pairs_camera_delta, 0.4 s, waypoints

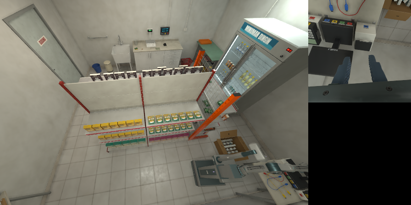R 1712 763 1185, 47 45 76, -33 -70 63, 34. Base. Camera 1804, 2 -57 -82

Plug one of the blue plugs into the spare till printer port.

position x=+57 y=+127 z=+66 rotation rx=+4.7 ry=-0.2 rz=-1.5 | base forward=+0 left=+0 turn_left=+0.0
